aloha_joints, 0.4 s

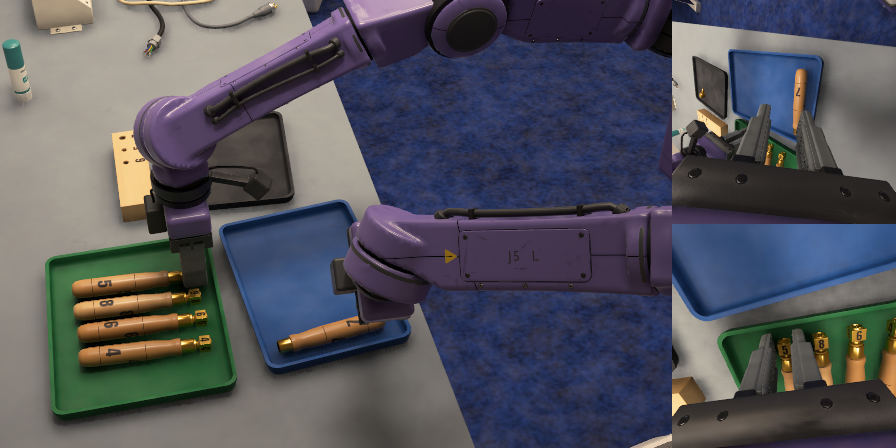R joints 107 6 -8 41 29 -78 23, 667 -332 22, 0 0 -100, 20 98 0, 20. L joints 118 1 49 67 11 -64 30, 537 -112 141, -16 -59 -79, 21 76 -61, 30. Torso joints 686. Camera 901 636 976, -30 -68 -67, -91 41 -1
[2.064, 0.024, 0.851, 1.175, 0.200, -1.119, 0.523, 0.32, 1.874, 0.096, -0.140, 0.723, 0.499, -1.359, 0.408, 0.21, 0.686]

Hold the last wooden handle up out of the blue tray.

[2.173, -0.083, 0.760, 1.263, 0.105, -0.919, 0.604, 0.30, 1.960, 0.128, -0.155, 0.781, 0.499, -1.390, 0.419, 0.21, 0.686]
